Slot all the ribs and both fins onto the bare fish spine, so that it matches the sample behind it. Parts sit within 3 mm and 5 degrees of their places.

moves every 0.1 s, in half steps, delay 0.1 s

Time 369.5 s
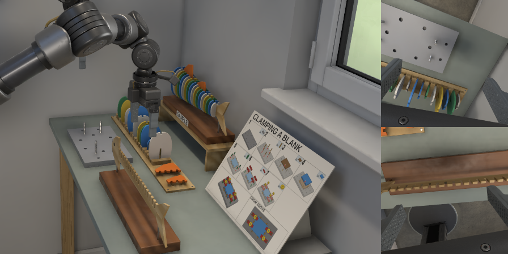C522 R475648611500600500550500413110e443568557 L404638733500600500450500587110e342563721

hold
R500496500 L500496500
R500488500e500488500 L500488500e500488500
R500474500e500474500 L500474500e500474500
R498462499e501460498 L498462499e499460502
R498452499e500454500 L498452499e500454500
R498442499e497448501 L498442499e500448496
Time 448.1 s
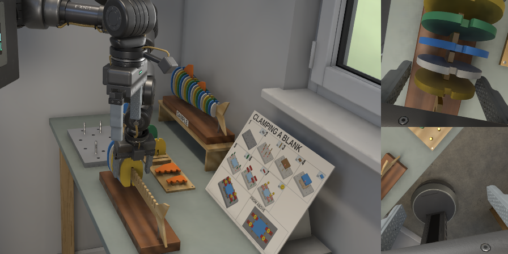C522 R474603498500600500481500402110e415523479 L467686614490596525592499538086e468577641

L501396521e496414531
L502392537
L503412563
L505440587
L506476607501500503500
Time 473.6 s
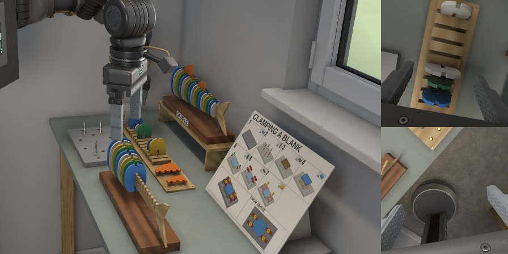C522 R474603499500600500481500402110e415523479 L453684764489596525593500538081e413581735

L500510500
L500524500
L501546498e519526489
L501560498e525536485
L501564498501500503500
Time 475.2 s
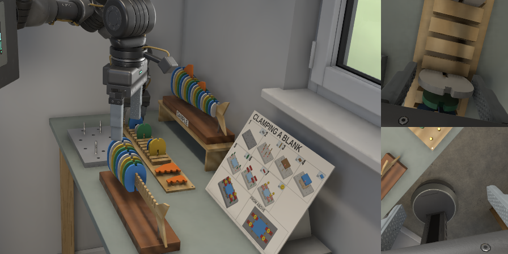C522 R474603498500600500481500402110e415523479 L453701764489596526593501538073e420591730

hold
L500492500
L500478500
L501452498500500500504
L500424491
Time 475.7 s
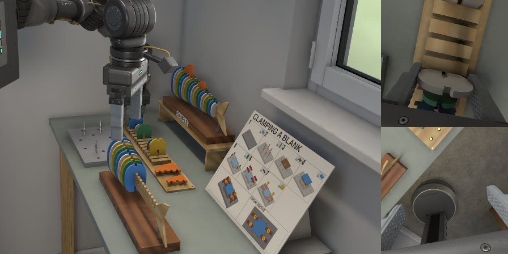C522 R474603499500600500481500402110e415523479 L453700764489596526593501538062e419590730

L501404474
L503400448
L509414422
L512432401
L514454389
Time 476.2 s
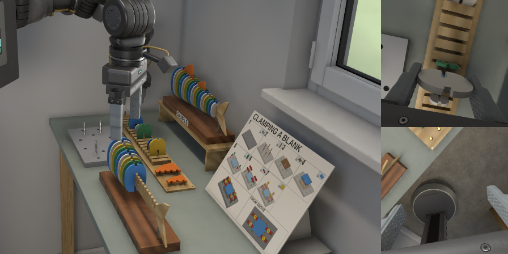C522 R474603499500600500481500402110e415523479 L454678753490596526593500538062e410580736

L513468382
L513476377e543492481
L513480377e555486473
L515482374e568476466
Re498502499 L512482375e576468454
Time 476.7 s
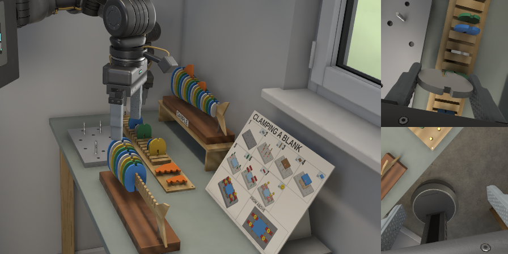C522 R474603499500600500481500402110e415522479 L458671725489596526593500538062e417578733

L514480376e579464447
L513480377e580464441
L513480377e583462429
L513480377500500500500e584460419
L514480376e581462411
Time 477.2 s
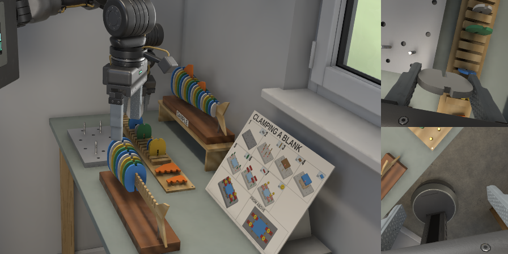C522 R474603499500600500481500402110e415523479 L461666695489596526593500538062e436570720

L511482376e574470407
L513480377e569468400
L513480377e563466397
L514480380e556470394
L513480377e549480395
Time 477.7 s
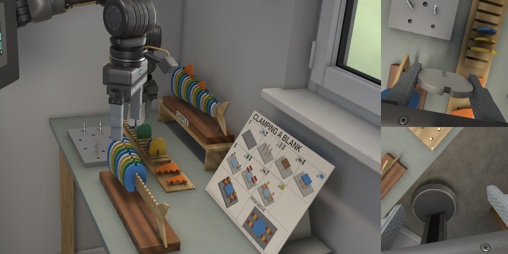C522 R474603498500600500481500402110e415523479 L464662669489596526593500538062e454561697

L513482377e542476387
L513480377e534470385
L514480380e525472383
L515480378498500499500
L513482377
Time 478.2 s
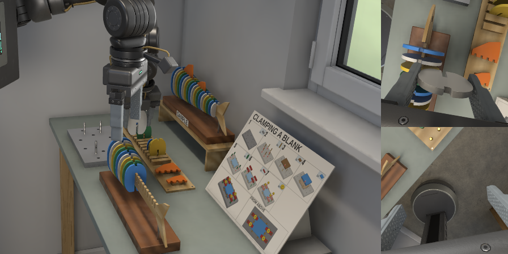C522 R474603498500600500481500402110e415523479 L468657637489596526593500538062e464555669

L512482379
L513490382e500490385
L514502384e494490379
L512520401e492508392
L506540427e497534423
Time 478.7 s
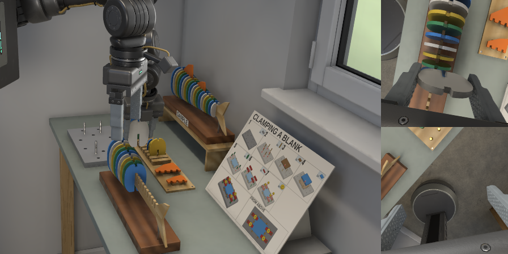C522 R474603498500600500481500402110e415523479 L471655608489596526593500538062e465553642

L504548460e500540453
L503540484
L504524497
hold
L498502499
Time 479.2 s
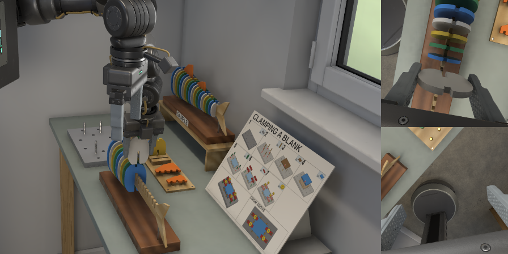C522 R474603499500600500481500402110e415523479 L472663600489596526593500538062e465560630

L498500499
hold
hold
L501512503
L500526500
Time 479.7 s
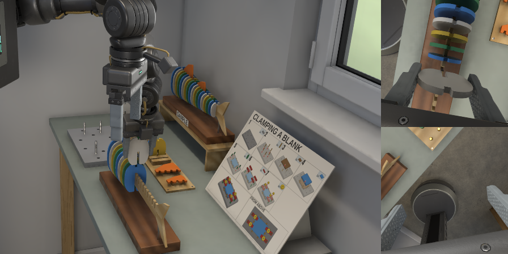C522 R474603498500600500481500402110e415523479 L472663600489596526593500538062e465560630

L500548500
L500564500
L500570500
L500568500
L500558500
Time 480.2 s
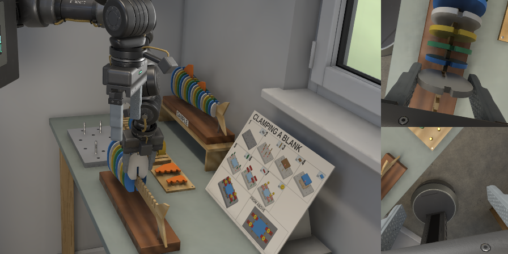C522 R474603498500600500481500402110e415523479 L472675600489596526593500538062e466570628

L500550500e502552496
L500538500500500500500
L499528502
L499514502
hold
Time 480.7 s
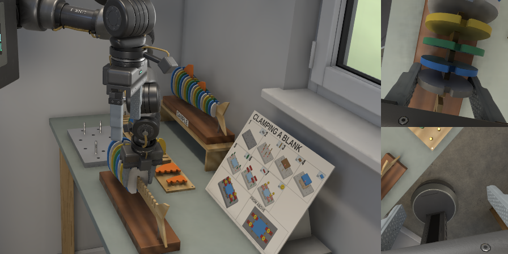C522 R474603498500600500481500402110e415523479 L472686600489596526593500538062e466580627

hold
hold
hold
L499500502500500500517
hold
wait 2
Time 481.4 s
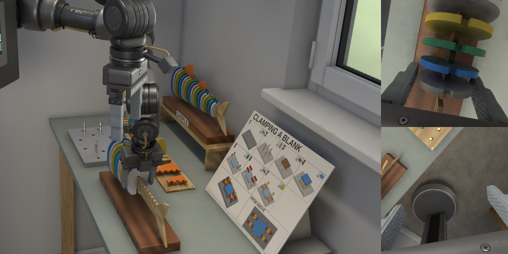C522 R474603498500600500481500402110e415523479 L472687600489596526593500538068e466581627

L501492498
L501480498
L501456498
L497430501
L500412504
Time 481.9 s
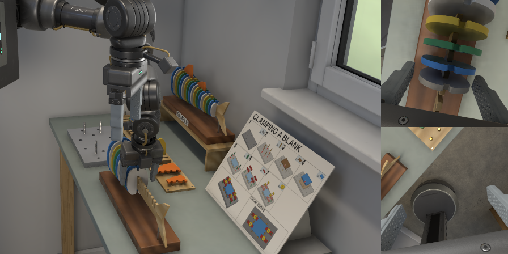C522 R474603498500600500481500402110e415523479 L472683600489596526593500538079e466578628

L500408513
L503426535
L508450566e504450564
L510474594
L513490611
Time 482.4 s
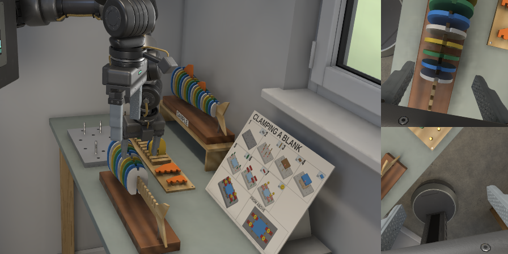C522 R474603498500600500481500402110e415523479 L473665606490596526593500538079e467564637

L512500617
L513502620
L513502620e490490599
L514502618e485488591
L514502618
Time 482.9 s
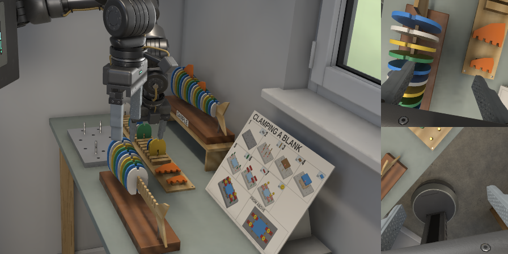C522 R474603499500600500481500402110e415523479 L476664634489596526593500538079e466561661

L512502617
L514502618
L514502618
L512502617e466512588
L513502615
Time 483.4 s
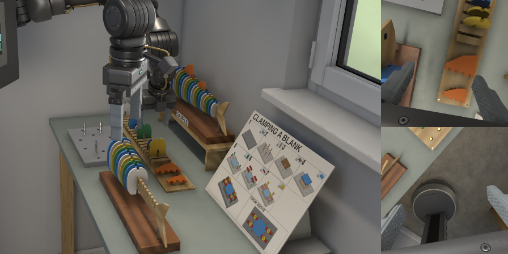C522 R474603498500600500481500402110e415523479 L479665662489596526593501538079e460560683

L512506608
L512514595
L508534575e479538543
L505562554e487556531
L503580535e496572518
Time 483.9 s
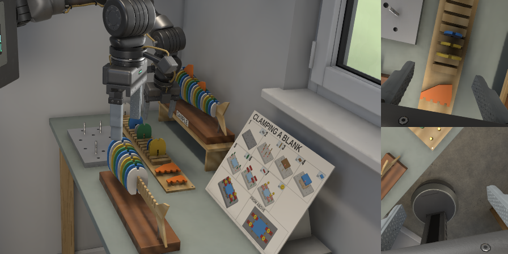C522 R474603499500600500481500402110e415523479 L482668686489596525593501538079e453564699

Re498498499 L504580520e500568504
L502564510e500556500
L501544503e501542498
L498522499e496524503
L498508499
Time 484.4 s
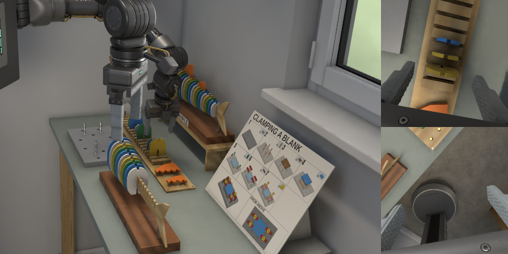C522 R474603499500600500481500402110e415523479 L483684692489596526593501538079e453579701

hold
hold
L501510498
L501522498
L501544498498500499500
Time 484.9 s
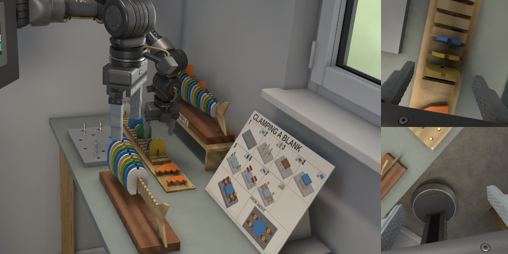C522 R474603498500600500481500402110e415523479 L482686692489596526593500538079e452580701

L500558500e498550495
L500564500
L500556500
L500540500
L500524500
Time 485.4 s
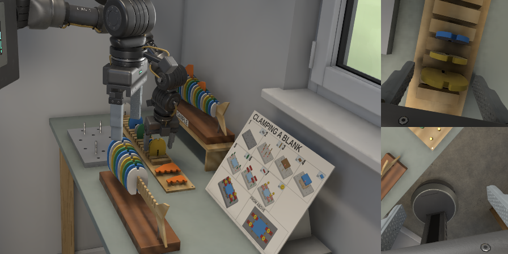C522 R474603499500600500481500402110e415523479 L483700691489596525593500538079e453590698

L500510500
L500504500
hold
L500500500500498500474
hold
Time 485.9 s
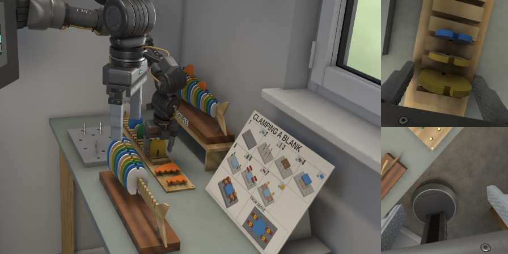C522 R474603498500600500481500402110e415523479 L483702692490596525593500538079e453593697

hold
hold
L500498500
L500486500
L500470500500500500493
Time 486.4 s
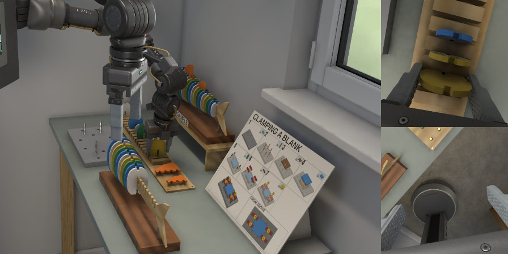C522 R474603498500600500481500402110e415523479 L483702691489596525592500539059e453593697

L500442496500500500504
L497418488
L497402470
L493404450e509438495
L493416423e520440472
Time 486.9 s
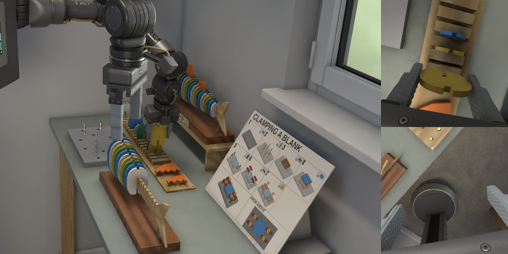C522 R474603499500600500481500402110e415523479 L482685688490596525592500539059e452584701

L492430407e530442452
L489446395e537444433
L489456390e538450423
L489464386e537454414
L489470386e532468416
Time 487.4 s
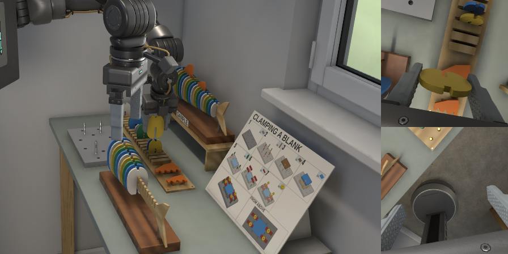C522 R474603498500600500481500402110e415523479 L481671667490596525592500539059e459570690

L491470387e528474409
L489470386e523466407
L489468386e519466400
L488470387e514474407
L489470386e510480407
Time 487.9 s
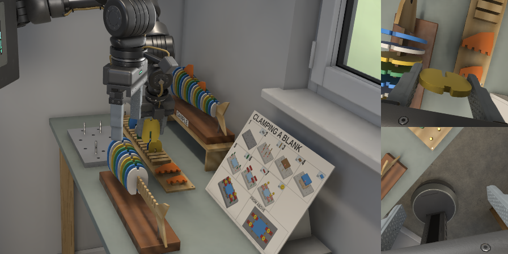C522 R474603499500600500481500402110e415523479 L478664640489596525592500539059e465562668

L491470387e502468399
L491470387e497470392
L489474386
L489486390
L489502399
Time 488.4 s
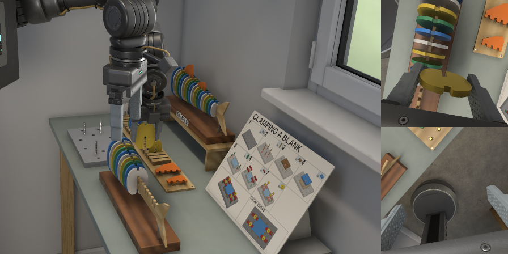C522 R474603498500600500481500402110e415523479 L476656609489596525592500539059e466556643

L492526425
L496542449
L498542477
L500530491
L501516498501502498500
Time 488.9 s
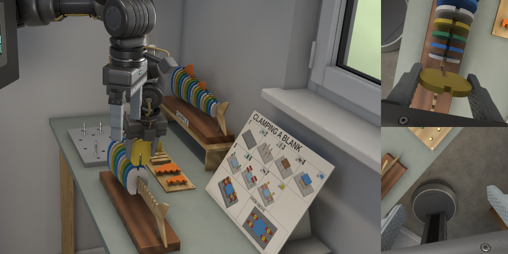C522 R474603498500600500481500402110e415523479 L474663595489596525592501539059e465563627

hold
hold
hold
hold
L499510502
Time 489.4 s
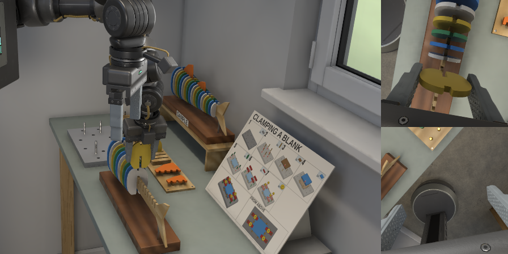C522 R474603498500600500481500402110e415523479 L474664595490596526593500538059e465564626

L499526502498498499500
L499548502
L502562501e501538489
L500568500e500546487
L501564498e498546486
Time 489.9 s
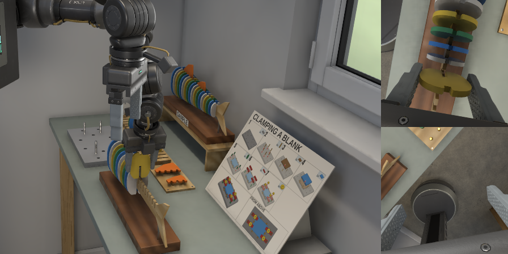C522 R474603498500600500481500402110e415523479 L474674595490596525592500539059e465570625

L498558499e498546490
L500548500e497534488
L499538502e497526492
L500526500e499524497
Le499512502
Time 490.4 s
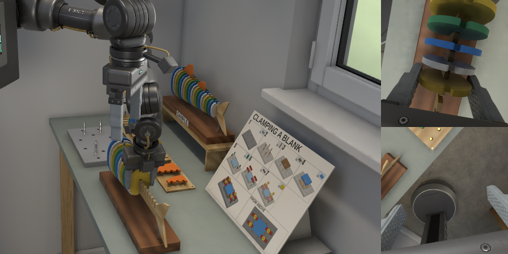C522 R474603498500600500481500402110e415523479 L474686595490596525592500539059e465579622

L500504500
L500500500
hold
hold
L500500500500500500517
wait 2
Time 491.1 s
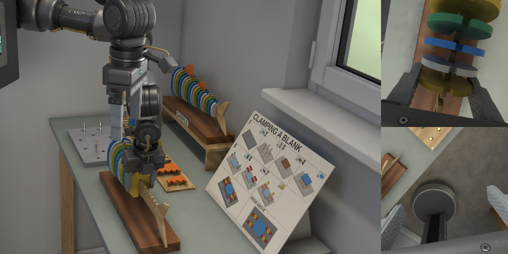C522 R474603498500600500481500402110e415523479 L474687595490596525592500539060e464581622

hold
L498492499
L498480499
L499456502
L500428504
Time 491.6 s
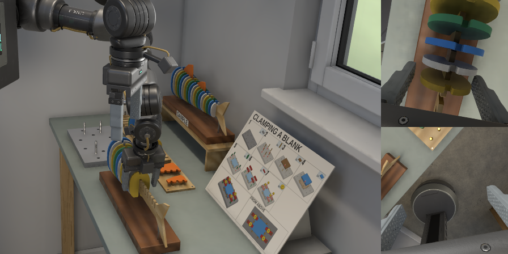C522 R474603498500600500481500402110e415523479 L474686595490596525592500539076e465580623

L501406516
L498398532e506414547
L496406558
L496428582
L497456603
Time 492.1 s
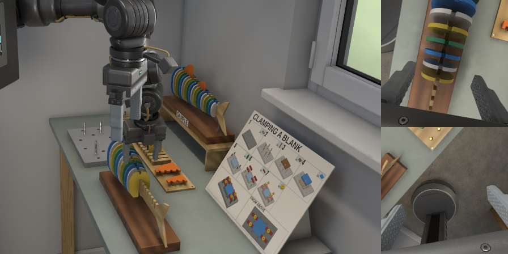C522 R474603498500600500481500402110e415523479 L474665601490596525592499539076e466563632

L496486614
L493504619e499488606
L494516617
L495518615
L494520617
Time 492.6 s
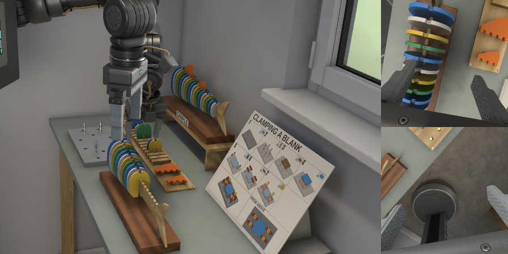C522 R474603499500600500481500402110e415523479 L473661627490596525592500539076e466558657

L494518617
L494518617e476504591
L494520617
L495520615e465518599
L494518617e459528602
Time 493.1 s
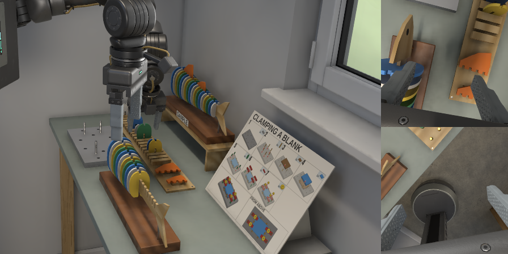C522 R474603499500600500481500402110e415523479 L472666655490596525592500539076e461559681

L494518617
L494520617
L495520615e448528584
L495518615e442526583
L494518617e442526574
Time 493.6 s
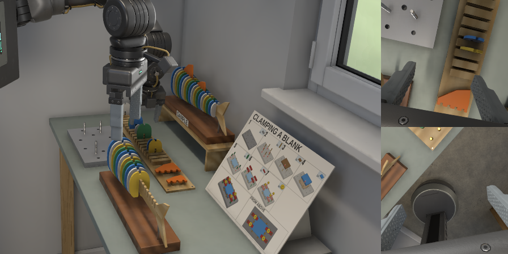C522 R474603499500600500481500402110e415522479 L470671683490596525592500539076e450565704

L494518617e440530569
L495518615e441528562
Re500502500 L494524613e446532552
L494528608e452534543
Re501496498 L494534595502502501500e462538533
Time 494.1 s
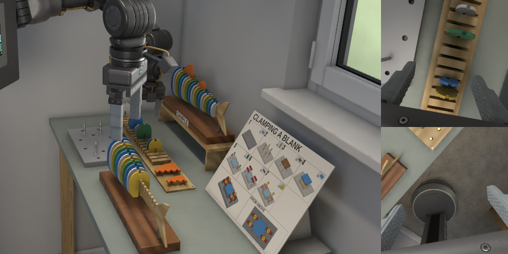C522 R474603499500600500481500402110e415523479 L469675711490596525592500539076e436572720

L496540572e476534517
L499540548
L500530522
L500520509
hold
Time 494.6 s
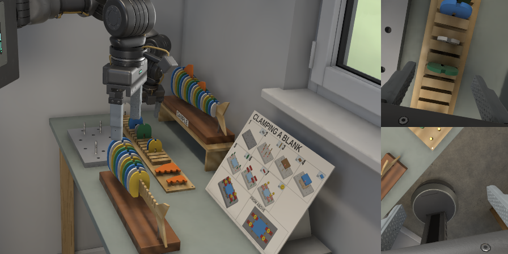C522 R474603499500600500481500402110e415523479 L468684728489596525593501538076e430579724

hold
hold
L499510497
L499524497
L499546497e506534492
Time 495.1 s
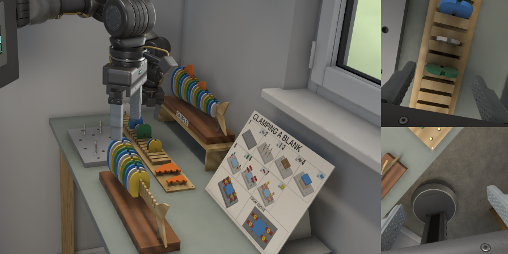C522 R474603498500600500481500402110e415523479 L468686728489596525593500538076e431580724

L500560500498498499500e507544490
L500564500
L500556500
L500540500
L498526499
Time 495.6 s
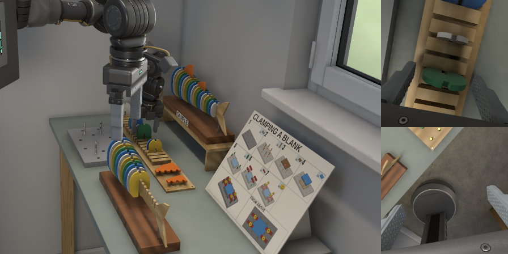C522 R474603499500600500481500402110e415523479 L468700728489596525592500539076e433589721

L498512499
hold
hold
L500500500500500500474
hold
hold
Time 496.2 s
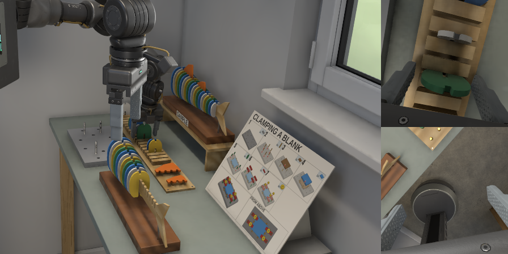C522 R474603499500600500481500402110e415523479 L468702728490596525592500539071e434591720

hold
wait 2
L500496500500500500493
L500484500500500500504
L500468500
L500438496
